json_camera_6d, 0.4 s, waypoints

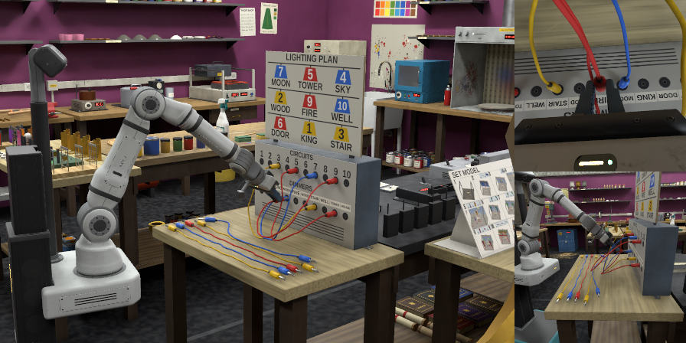R 68 92 2336, 54 57 62, -66 -17 73, 16. Base. Camera 1587, 0 -98 -22
{"arm": {"position": [0.068, 0.092, 2.336], "rotation": [-0.523, 0.804, -0.283, -0.660, -0.172, 0.731], "gripper": 0.016}, "base": [0.000, 0.000, 0.000]}

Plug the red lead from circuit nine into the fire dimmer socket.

{"arm": {"position": [0.078, 0.107, 2.349], "rotation": [-0.542, 0.799, -0.261, -0.627, -0.178, 0.758], "gripper": 0.000}, "base": [0.000, 0.000, 0.000]}
